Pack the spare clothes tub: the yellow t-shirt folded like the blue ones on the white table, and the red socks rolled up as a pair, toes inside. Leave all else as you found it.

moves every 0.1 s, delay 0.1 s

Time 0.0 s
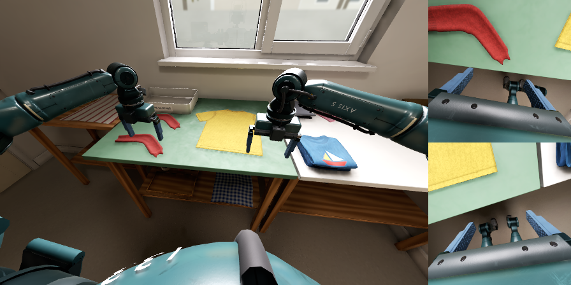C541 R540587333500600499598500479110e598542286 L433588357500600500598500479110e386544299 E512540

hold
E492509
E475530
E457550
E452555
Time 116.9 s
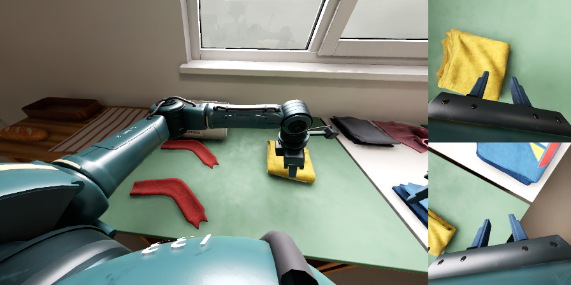C542 R615586283507600505555500417040e630547210 L562599324534594507472517406046e469555329 E522542

R500500500
hold
L501502501
L502504502501499500500
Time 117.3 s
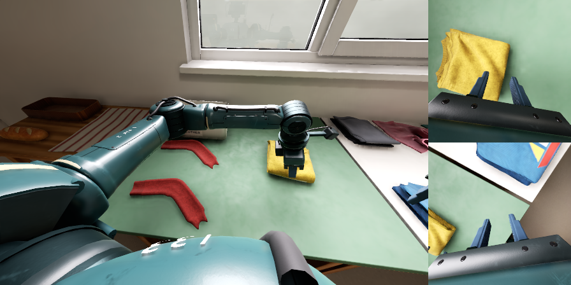C542 R615586283507600505555500417040e630547210 L562599324534594507472517406046e469555329 E522542

L503505501
L502505501
L502506501
L502506501
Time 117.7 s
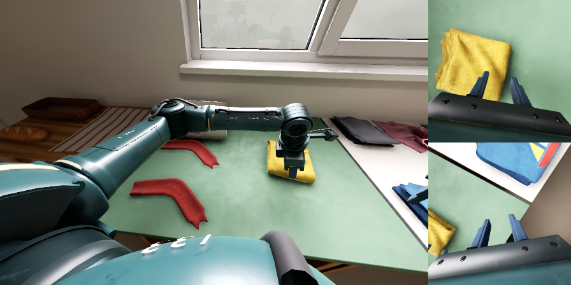C542 R615586283507600505555500417040e630547210 L563601324534594508473518405046e469556329 E522542

L502505501
L501505501
L501505501
L501505501
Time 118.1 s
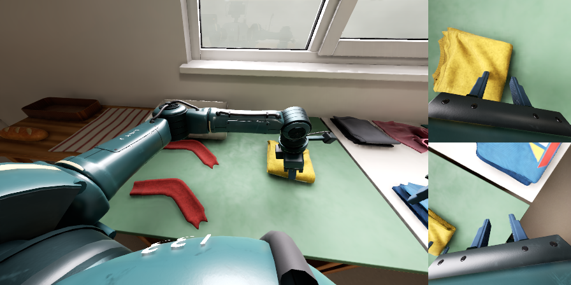C542 R615586283507600505555500417040e630547210 L564604325534594508473518405046e470557328 E522542

L500506500
L500506500
L500506501
L500506501
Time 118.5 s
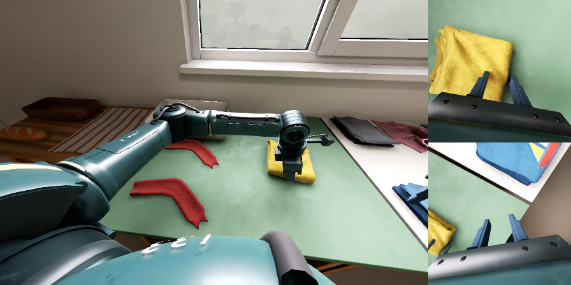C542 R615586283507600505555500417040e630547210 L564606325534594508473518405046e470558328 E522542

L500506501
L500505501
L500504500
hold
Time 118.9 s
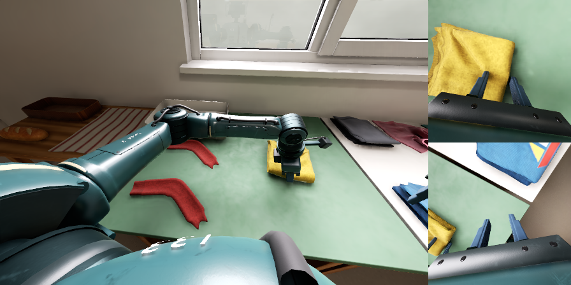C542 R615586283507600505555500417040e630547210 L564608325534594508473518405046e470559328 E522542

hold
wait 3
L501499500
hold
hold
